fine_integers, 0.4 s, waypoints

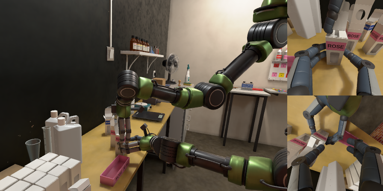R 615 90 109, 0 0 -100, -59 81 0, 57, tips 0 -36 145, 12 38 147, -12 38 147. L 629 44 49, 97 -1 -26, -1 -100 0, 36, tips 0 26 145, 12 -27 146, -12 -27 147. Base. Camera 347 675 422, 30 -93 -21, -95 -31 5
61547,9002,10910,-9666,29887,36,5657,0,-3614,14523,1152,3753,14667,-1151,3753,14667,62887,4370,4885,24870,-149,19142,3581,0,2634,14511,1152,-2655,14650,-1151,-2658,14653,0,0,0

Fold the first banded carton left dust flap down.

60629,10647,12489,-12918,28669,8,6064,0,-4026,14525,1151,3753,14663,-1151,3753,14663,62930,4344,4759,24889,0,19097,2090,0,2168,14389,1151,-2182,14554,-1151,-2181,14553,-3,-29,-1
